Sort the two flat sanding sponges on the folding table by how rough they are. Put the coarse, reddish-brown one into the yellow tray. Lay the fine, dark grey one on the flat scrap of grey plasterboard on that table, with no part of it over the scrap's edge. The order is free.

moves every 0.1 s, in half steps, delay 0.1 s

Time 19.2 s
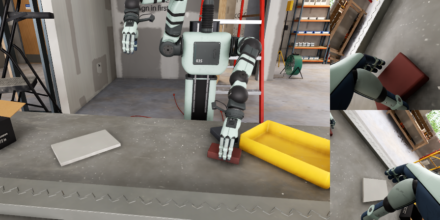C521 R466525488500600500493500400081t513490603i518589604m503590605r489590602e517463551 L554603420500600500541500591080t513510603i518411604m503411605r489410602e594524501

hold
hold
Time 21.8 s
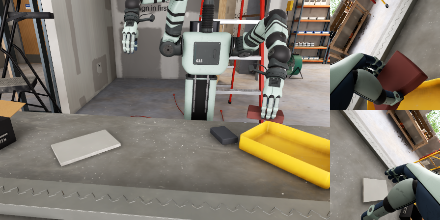C521 R466524488500600500493500400081t513490603i518589604m503590605r489590602e517463551 L587567421499600500541500591051t513494605i517430605m503430605r489433603e619496508

L596534507
L592548505
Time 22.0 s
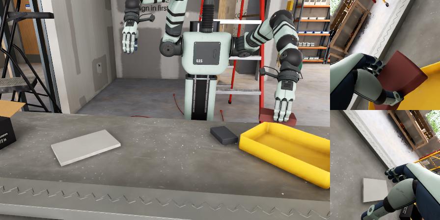C521 R466524489500600500493500400081t513490603i518589604m503590605r489590602e517463551 L598570422499600500541500591052t513495605i517430605m503430605r489433603e625496508

L580562506
L562574504500498500500
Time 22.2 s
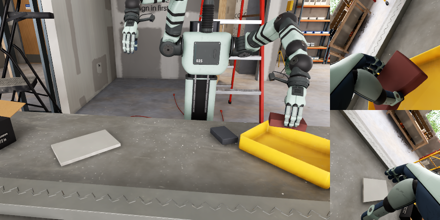C521 R466524489500600500493500400081t513490603i518589604m503590605r489590602e517463551 L607576422499600500541500591052t514495604i517429605m503430605r489433603e631499509

L540582503
L520574503
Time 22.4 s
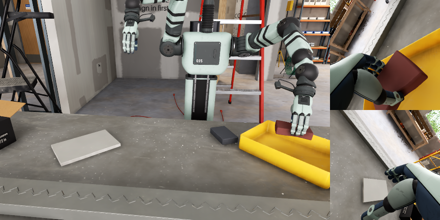C521 R466524489500600500493500400081t513490603i518589604m503590605r489590602e517463551 L613584422499600500540500591052t514495604i517429605m503430605r489433603e635503508

L508556504
L500530504
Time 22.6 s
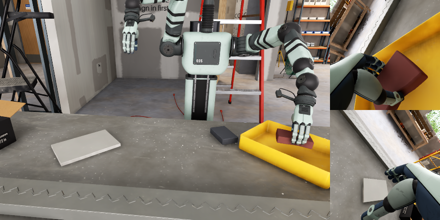C521 R466524488500600500493500400081t513490603i518589604m503590605r489590602e517463551 L615592422499600500540500592052t514495604i517429605m503430605r489433603e636508506

L498510502
L498500502
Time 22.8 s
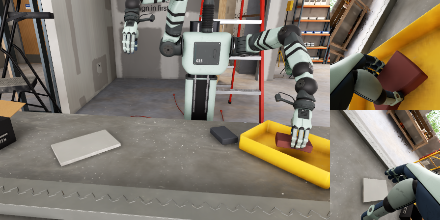C521 R466524488500600500493500400081t513490603i518589604m503590605r489590602e517463551 L615595422499600500540500592052t514495604i517429605m503430605r489433603e636511506

hold
hold
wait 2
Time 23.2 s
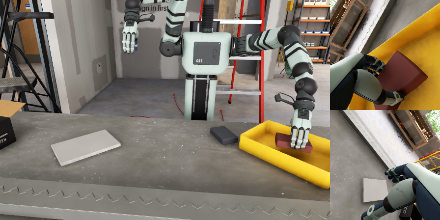C521 R466524489500600500493500400081t513490603i518589604m503590605r489590602e517463551 L615595422499600500540500592052t514495604i517429605m503430605r489433603e636511506

L498498502
hold
L498498502
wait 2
L498510502
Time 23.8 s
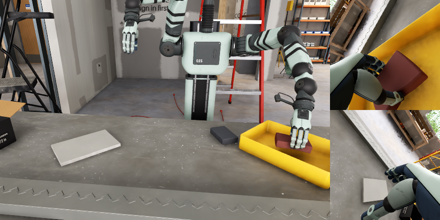C521 R466524489500600500493500400081t513490603i518589604m503590605r489590602e517463551 L615595422499600500540500592052t514495604i517429605m503430605r489433603e635511505

L498526502
L500534502
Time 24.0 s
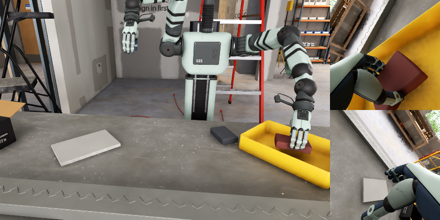C521 R466524489500600500493500400081t513490603i518589604m503590605r489590602e517463551 L615596422499600500540500592052t514495604i517429605m503430605r489433603e635511505

L500534502
L500526502
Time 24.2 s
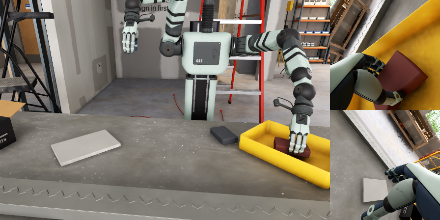C521 R466524488500600500493500400081t513490603i518589604m503590605r489590602e517463551 L615600422499600500540500592052t514495604i517429605m503430605r489433603e635514504

L500518504
hold
